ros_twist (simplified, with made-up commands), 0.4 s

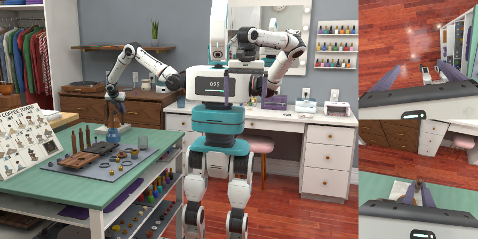R -199 -707 125, -62 -2 -79, -3 100 -1, 21. L 497 195 375, 0 0 -100, 0 -100 0, 128. Base. Camera 1813 364 654, -92 -30 -25, -31 95 0

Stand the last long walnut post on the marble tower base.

right_twist: {linear: {x: 0.000, y: 0.000, z: -0.002}, angular: {x: 0.00, y: -0.01, z: 0.00}}
right_gripper: {position: 0.032}
left_twist: {linear: {x: 0.000, y: 0.000, z: 0.000}, angular: {x: 0.00, y: 0.00, z: 0.00}}
left_gripper: {position: 0.128}
cmd_vel: {linear: {x: 0.000, y: 0.000}, angular: {z: 0.000}}
